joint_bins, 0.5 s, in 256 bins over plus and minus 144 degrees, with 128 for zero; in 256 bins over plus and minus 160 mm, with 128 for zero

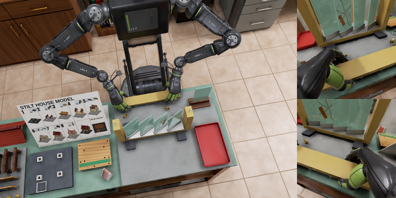R joints 45 66 -98 122 -14 -34 122, 351 -155 802, 4 51 -86, 100 0 5, 51, tips 15 13 125, 22 79 125, 4 79 125, -12 78 122, -28 79 109. L joints 59 48 -116 123 -16 -53 132, 349 71 804, 6 -50 -86, -100 0 -7, 52, tips 16 -13 124, 21 -80 125, 4 -80 125, -12 -79 122, -28 -80 109. Torso joints 459. Base. Camera 982 -51 2107, -43 1 -90, 16 99 -6

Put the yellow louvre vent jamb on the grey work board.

128 128 128 128 128 128 128 98 128 128 128 128 128 128 128 128 128 128 128 128 129 128 128 128 128 128 128 128 128 128 214 126 149 130 128 108 129 128 113 129 128 117 128 128 118 127 128 128 128 128
